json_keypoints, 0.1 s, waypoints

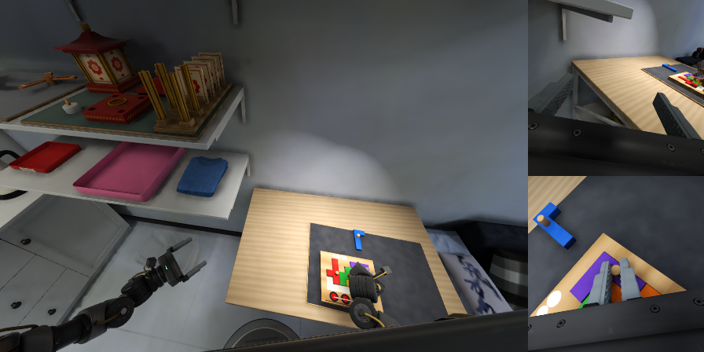R 326 -470 51, 38 -60 -70, -84 -54 0, 13. L 440 232 159, 58 -81 -7, -82 -58 -3, 110. Base. Camera 130 -8 882, 69 -7 -72, -10 -100 0
{"right": {"points": [279.6, -397.9, 135.1, 339.3, -461.1, 50.8, 311.8, -478.6, 50.7]}, "left": {"points": [370.4, 329.5, 166.9, 387.0, 194.4, 156.4, 492.9, 269.6, 160.6]}, "base": [0.0, 0.0, 0.000]}

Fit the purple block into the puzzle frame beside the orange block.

{"right": {"points": [279.3, -397.8, 134.7, 341.7, -459.3, 50.5, 309.2, -480.1, 50.4]}, "left": {"points": [370.5, 329.2, 166.9, 387.0, 194.2, 156.4, 492.9, 269.4, 160.6]}, "base": [0.8, 0.0, 0.000]}
